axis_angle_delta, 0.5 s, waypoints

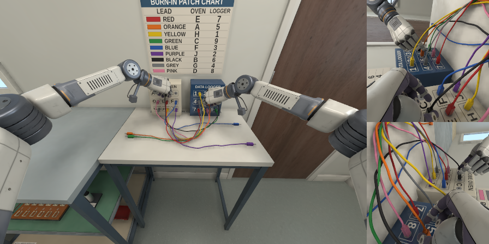R 741 -140 101, 71 2 -70, -3 100 0, 8, tips 15 30 124, 15 64 126, 6 44 74, -10 40 65, -22 39 59. L 747 94 150, 71 -5 -71, 8 100 0, 7, tips 16 -31 124, 15 -64 125, 6 -43 72, -10 -41 65, -21 -39 58. Base. Head 0 34. Camera 138 0 399, 83 0 -56, 0 -100 0

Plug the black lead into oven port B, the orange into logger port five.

right position: 0.0 0.0 0.0; gripper: 0.0; thumb: 0.0 1.2 -0.2; index: 0.1 -1.3 -0.3; middle: 0.0 0.0 -0.1; ring: 0.0 0.0 0.0; little: 0.1 0.0 0.0
left position: 0.0 0.0 0.0; gripper: 0.0; thumb: -0.1 -0.5 0.0; index: 0.0 0.8 0.0; middle: 0.0 0.0 0.2; ring: 0.0 0.0 0.1; little: 0.0 0.0 0.1
base: 0.0 0.0 0.0
head: -0.1 0.0
